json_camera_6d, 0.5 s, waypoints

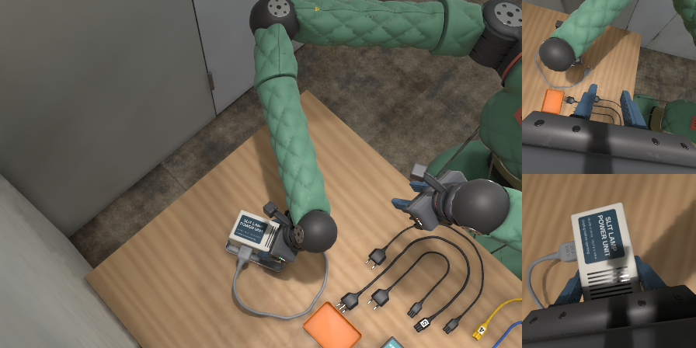R 20 153 1502, -44 16 88, 38 -86 35, 75. L 276 40 1212, -34 -6 94, 74 -63 23, 40. Camera 1506, -3 -39 -92
{"right": {"position": [0.020, 0.153, 1.502], "rotation": [-0.814, -0.486, -0.318, 0.376, -0.858, 0.349], "gripper": 0.075}, "left": {"position": [0.276, 0.040, 1.212], "rotation": [-0.578, -0.774, -0.258, 0.741, -0.631, 0.231], "gripper": 0.040}}

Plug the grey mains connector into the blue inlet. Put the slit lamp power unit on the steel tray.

{"right": {"position": [0.019, 0.154, 1.501], "rotation": [-0.808, -0.491, -0.324, 0.379, -0.856, 0.351], "gripper": 0.065}, "left": {"position": [0.276, 0.040, 1.212], "rotation": [-0.578, -0.774, -0.258, 0.741, -0.630, 0.231], "gripper": 0.040}}
